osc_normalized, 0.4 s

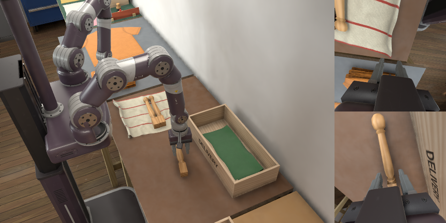R 404 -192 858, 0 0 -100, 97 -23 0, 47. L 226 336 891, -1 0 -100, -100 1 1, 35. Base. Camera 64 -1060 1923, 24 71 -66, 93 -37 -6

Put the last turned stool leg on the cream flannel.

[-0.008, 0.002, -0.208, -0.001, 0.007, 0.014, -0.01, 0.000, 0.000, 0.000, 0.000, 0.000, 0.000, 0.26, 0.000, 0.000, 0.000]
